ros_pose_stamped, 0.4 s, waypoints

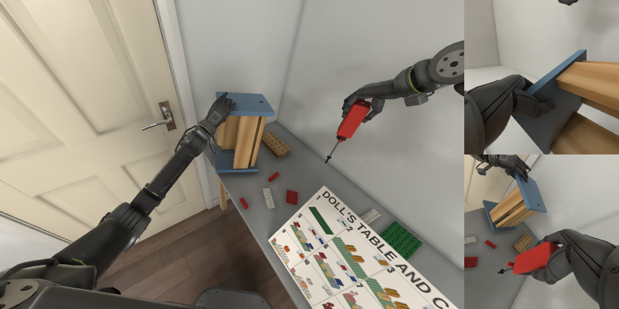R 581 -294 1163, 10 -9 -99, 77 64 2, 37, tips 9 19 104, 27 65 108, 9 72 108, -12 59 104, -23 56 92. L 693 85 1095, 95 -22 -21, -6 52 -85, 8, tips 26 -34 104, 19 -58 108, 2 -50 107, -10 -45 102, -25 -78 91. Base. Camera 137 8 1439, 67 8 -73, 12 -99 0
right_pose: {position: {x: 0.5808, y: -0.2941, z: 1.1634}, orientation: {x: 0.423, y: 0.904, z: -0.017, w: 0.066}}
right_gripper: {position: 0.0369}
right_thumb: {thumb_x: 0.0086, thumb_y: 0.0190, thumb_z: 0.1038}
right_index: {index_x: 0.0273, index_y: 0.0646, index_z: 0.1079}
right_middle: {middle_x: 0.0086, middle_y: 0.0724, middle_z: 0.1084}
right_ring: {ring_x: -0.0117, ring_y: 0.0588, ring_z: 0.1042}
right_little: {little_x: -0.0228, little_y: 0.0557, little_z: 0.0921}
left_pose: {position: {x: 0.6928, y: 0.0853, z: 1.0949}, orientation: {x: -0.312, y: 0.711, z: -0.374, w: 0.507}}
left_gripper: {position: 0.0079}
left_thumb: {thumb_x: 0.0260, thumb_y: -0.0336, thumb_z: 0.1039}
left_index: {index_x: 0.0187, index_y: -0.0583, index_z: 0.1078}
left_middle: {middle_x: 0.0022, middle_y: -0.0501, middle_z: 0.1071}
left_ring: {ring_x: -0.0100, ring_y: -0.0450, ring_z: 0.1019}
left_little: {little_x: -0.0252, little_y: -0.0783, little_z: 0.0907}
base: {forward: 0.0000, left: 0.0000, turn_left: 0.000}

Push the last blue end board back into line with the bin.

right_pose: {position: {x: 0.5795, y: -0.2939, z: 1.1652}, orientation: {x: 0.423, y: 0.904, z: -0.017, w: 0.067}}
right_gripper: {position: 0.0219}
right_thumb: {thumb_x: 0.0136, thumb_y: 0.0506, thumb_z: 0.0918}
right_index: {index_x: 0.0246, index_y: 0.0542, index_z: 0.1070}
right_middle: {middle_x: 0.0057, middle_y: 0.0495, middle_z: 0.1025}
right_ring: {ring_x: -0.0115, ring_y: 0.0563, ring_z: 0.1036}
right_little: {little_x: -0.0227, little_y: 0.0556, little_z: 0.0921}
left_pose: {position: {x: 0.6663, y: 0.1025, z: 1.0802}, orientation: {x: -0.309, y: 0.681, z: -0.403, w: 0.527}}
left_gripper: {position: 0.0000}
left_thumb: {thumb_x: 0.0209, thumb_y: -0.0640, thumb_z: 0.0866}
left_index: {index_x: 0.0182, index_y: -0.0509, index_z: 0.1062}
left_middle: {middle_x: 0.0037, middle_y: -0.0433, middle_z: 0.1043}
left_ring: {ring_x: -0.0098, ring_y: -0.0441, ring_z: 0.1012}
left_little: {little_x: -0.0254, little_y: -0.0781, little_z: 0.0904}
base: {forward: -0.0001, left: -0.0001, turn_left: 0.000}
